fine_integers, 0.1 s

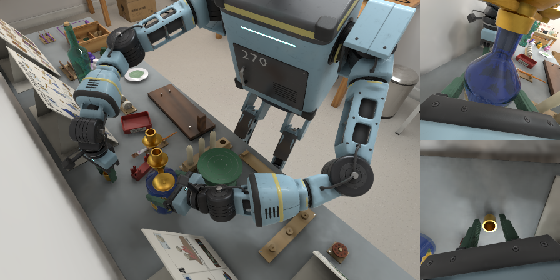R 614 -261 26, -1 0 -100, 7 -100 0, 42. L 561 -60 90, 13 -93 -35, -99 -14 1, 89. Base. Camera 831 309 776, -54 -40 -74, -61 79 2
61363,-26070,2550,-31349,-1147,120,4214,56106,-6008,9047,15876,-13696,10982,8867,0,0,0

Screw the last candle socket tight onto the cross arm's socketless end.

61363,-26069,2652,-31348,-1140,120,214,56080,-5988,9079,15884,-13682,10966,7865,0,-10,1
